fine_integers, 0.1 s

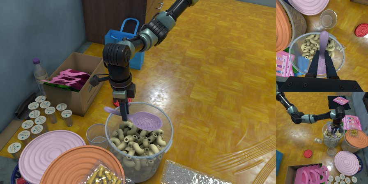R 484 244 266, -10 7 -99, -55 -84 0, 18. Camera 656 654 800, -33 -65 -69, -91 40 7
48392,24365,26637,-29684,8803,1829,1810

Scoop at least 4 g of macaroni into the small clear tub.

48681,24714,27847,-30085,8915,-164,1241
